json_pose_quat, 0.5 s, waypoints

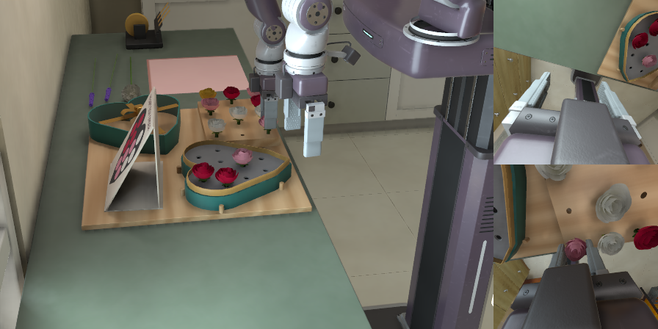R 290 -174 71, -1 0 -100, -1 -100 0, 39. L 317 251 240, -1 0 -100, 10 -100 0, 94. Base. Camera 586 1281 769, -14 -86 -48, -99 16 1
{"right": {"position": [0.290, -0.174, 0.071], "rotation": [0.000, -1.000, 0.003, 0.003], "gripper": 0.039}, "left": {"position": [0.317, 0.251, 0.240], "rotation": [0.001, 0.999, 0.049, -0.006], "gripper": 0.094}, "base": [0.000, 0.000, 0.000]}

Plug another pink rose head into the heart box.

{"right": {"position": [0.291, -0.174, 0.110], "rotation": [0.000, -1.000, 0.004, 0.005], "gripper": 0.035}, "left": {"position": [0.317, 0.250, 0.240]}}
